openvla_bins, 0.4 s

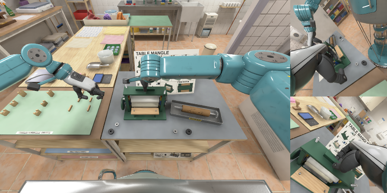R 0 -45 549, 0 63 78, -3 -78 63, 10, tips 15 33 124, 20 58 125, 4 58 126. L -231 12 477, 0 64 77, -100 -1 0, 23, tips 16 -21 107, 17 -73 108, 6 -43 74. Base. Head 0 50. Camera 595, 0 -64 -77

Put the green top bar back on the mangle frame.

128 130 130 128 128 128 30 127 109 134 128 141 133 128 135 131 128 128 128 128 128 128 61 128 128 128 128 128 128 128 128 128 128 128 128 128 128
